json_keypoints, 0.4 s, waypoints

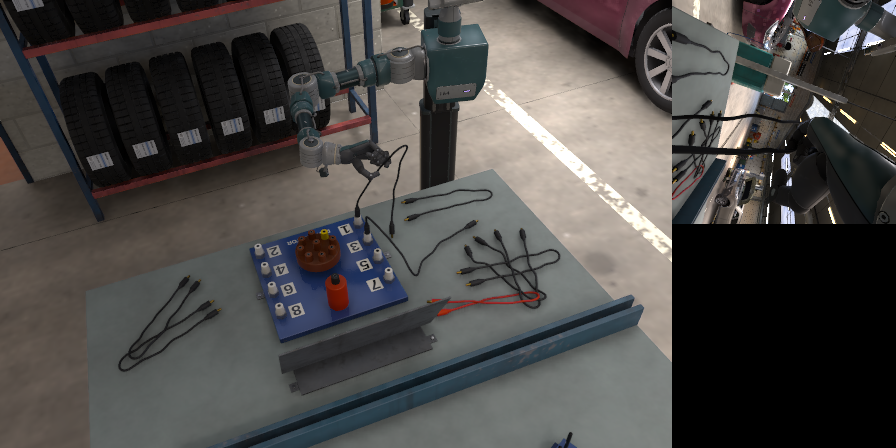R 534 -271 227, 70 67 -27, -64 74 18, 13, tips 17 27 106, 17 67 108, 6 43 74, -10 40 66, -22 39 60. Base. Camera 1876 -368 1283, -73 -3 -68, 4 100 -9
{"arm": {"points": [450.8, -351.0, 259.4, 544.8, -283.1, 224.5, 523.6, -258.7, 230.4], "thumb": [17.4, 27.1, 106.3], "index": [17.3, 66.5, 107.8], "middle": [6.1, 43.5, 74.0], "ring": [-9.9, 40.1, 66.1], "little": [-21.5, 39.0, 59.6]}, "base": [0.0, 0.0, 0.000]}

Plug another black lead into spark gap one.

{"arm": {"points": [445.5, -284.6, 279.4, 549.3, -226.6, 255.9, 532.8, -201.1, 269.4], "thumb": [17.4, 27.0, 106.3], "index": [16.6, 67.5, 107.2], "middle": [6.1, 43.6, 74.0], "ring": [-9.9, 40.1, 66.4], "little": [-21.4, 38.8, 59.1]}, "base": [0.0, 0.1, 0.000]}
